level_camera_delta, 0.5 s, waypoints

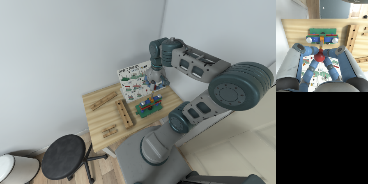R 95 489 428, 2 100 7, -95 -1 31, 24, tips 0 -26 156, 16 0 156, 0 17 156, -28 0 157. Base. Head -28 52. Camera 794, 0 79 62, 100 0 0

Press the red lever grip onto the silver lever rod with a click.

R499518500500500500485t500519491i475499485m499473483r531499483 B500500500 E501500
